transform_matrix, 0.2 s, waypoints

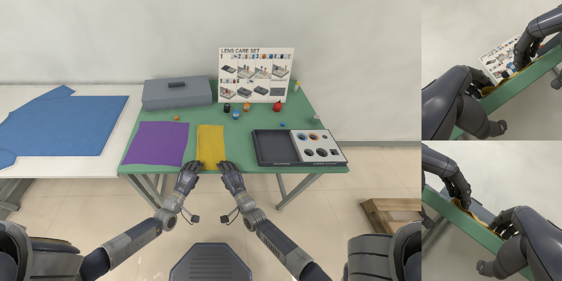R 458 -49 821, 75 34 -57, 52 25 82, 57, tips 15 12 125, 21 85 126, 4 84 125, -13 82 122, -28 83 109. L 459 55 822, 74 -35 -57, -52 24 -82, 57, tips 15 -12 125, 21 -83 125, 4 -84 125, -12 -82 122, -27 -83 109. Base. Head 0 52. Camera 107 0 1498, 62 0 -78, 0 -100 0
right matrix: -0.423 0.515 0.745 0.458 0.906 0.247 0.343 -0.049 -0.008 0.820 -0.572 0.821; gripper: 0.057; thumb: 0.015 0.012 0.125; index: 0.021 0.085 0.126; middle: 0.004 0.084 0.125; ring: -0.013 0.082 0.122; little: -0.028 0.083 0.109
left matrix: -0.423 -0.516 0.745 0.459 -0.906 0.238 -0.350 0.055 0.003 -0.823 -0.568 0.822; gripper: 0.057; thumb: 0.015 -0.012 0.125; index: 0.021 -0.083 0.125; middle: 0.004 -0.084 0.125; ring: -0.012 -0.082 0.122; little: -0.027 -0.083 0.109
base: 0.000 0.000 0.000
head: 0.000 0.900

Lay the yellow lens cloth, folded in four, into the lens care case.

right matrix: -0.423 0.516 0.745 0.457 0.906 0.248 0.343 -0.049 -0.008 0.820 -0.573 0.823; gripper: 0.051; thumb: 0.015 0.015 0.125; index: 0.021 0.081 0.126; middle: 0.004 0.079 0.125; ring: -0.013 0.079 0.122; little: -0.027 0.081 0.109
left matrix: -0.423 -0.516 0.745 0.458 -0.906 0.238 -0.350 0.055 0.003 -0.823 -0.568 0.824; gripper: 0.050; thumb: 0.015 -0.019 0.125; index: 0.021 -0.078 0.125; middle: 0.004 -0.081 0.125; ring: -0.012 -0.078 0.122; little: -0.027 -0.080 0.109
head: 0.002 0.898
